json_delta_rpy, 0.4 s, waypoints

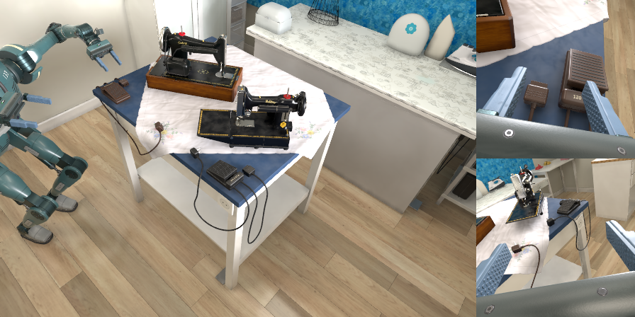R 510 -203 1161, 96 24 -15, 24 -97 -2, 110. L 441 347 1006, 76 -37 -53, -45 -90 -1, 65. Base. Camera 1313 -902 1886, -13 68 -73, 97 23 5

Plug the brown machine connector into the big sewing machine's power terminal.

{"right": {"position": {"x": 0.1, "y": -0.1, "z": 0.0}}, "left": {"position": {"x": -13.7, "y": 30.5, "z": -31.2}, "rotation": {"roll": 2.0, "pitch": 4.5, "yaw": -1.9}}}
